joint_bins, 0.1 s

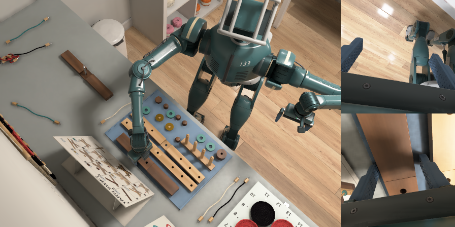R joints 95 24 -116 57 -72 73 -41, 601 -212 822, 0 0 -100, -94 34 0, 68. L joints 125 91 -90 135 -63 114 -130, 248 343 1030, -1 0 -100, 0 -100 0, 110. Torso joints 322. Base. Camera 1051 101 2370, -42 -17 -89, -42 91 3

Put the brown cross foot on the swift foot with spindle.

128 128 128 128 128 128 128 90 128 128 128 128 128 128 128 255 128 128 128 128
